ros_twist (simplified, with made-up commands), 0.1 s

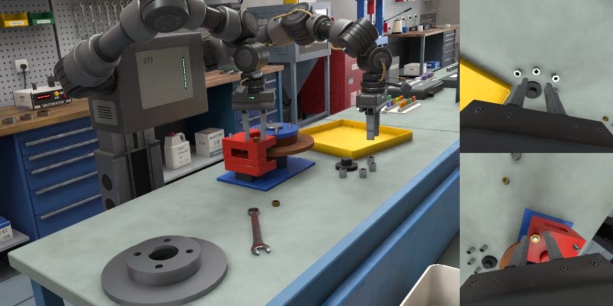R 467 2 148, -1 0 -100, -86 -51 1, 32. L 683 268 112, 0 0 -100, 14 -99 0, 34. Base. Camera 1211 -939 459, -64 71 -29, 76 65 -7

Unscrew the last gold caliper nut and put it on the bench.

right_twist: {linear: {x: 0.001, y: -0.001, z: -0.009}, angular: {x: 0.00, y: 0.00, z: 0.00}}
right_gripper: {position: 0.032}
left_twist: {linear: {x: 0.000, y: 0.000, z: 0.000}, angular: {x: 0.00, y: 0.00, z: 0.00}}
left_gripper: {position: 0.034}
cmd_vel: {linear: {x: 0.000, y: 0.000}, angular: {z: 0.00}}
